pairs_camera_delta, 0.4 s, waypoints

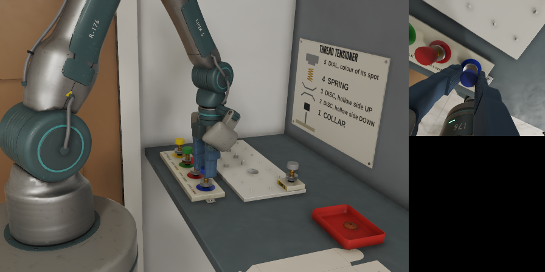R 13 92 1104, -3 95 33, 55 29 -79, 29. Base. Camera 517, 2 -94 -33

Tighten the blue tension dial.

position x=-8 y=+1 z=-2 rotation rx=-0.9 ry=+32.0 rz=+11.1 grip=-29 | base forward=+0 left=+0 turn_left=+0.0
